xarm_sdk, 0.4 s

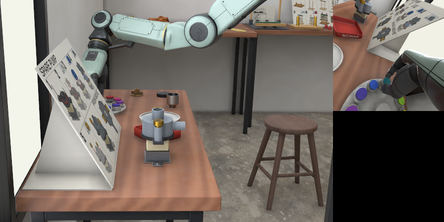R 693 -62 48, 0 1 -100, 18 98 1, 10, tips 20 35 148, 21 75 150, 9 54 76, -13 52 67. Base. Camera 331 1424 466, 9 -96 -28, -100 -10 2
arm.set_servo_cartesian([692.9, -61.6, 48.0, 179.7, 0.0, 169.4])
arm.set_gripper_position(73)
arm.move_thumb(19.7, 35.3, 148.4)
arm.move_index(21.1, 74.8, 150.1)
arm.move_middle(8.5, 53.8, 76.0)
arm.move_ring(-13.3, 52.2, 67.1)
base.move(0.0, 0.0, 0.0)

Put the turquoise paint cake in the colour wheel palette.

arm.set_servo_cartesian([695.3, -64.4, 44.9, 179.8, 0.1, 170.0])
arm.set_gripper_position(0)
arm.move_thumb(21.2, 47.0, 145.5)
arm.move_index(22.8, 63.1, 146.8)
arm.move_middle(8.5, 53.3, 76.2)
arm.move_ring(-13.3, 52.3, 67.2)
base.move(0.2, 0.0, 0.0)
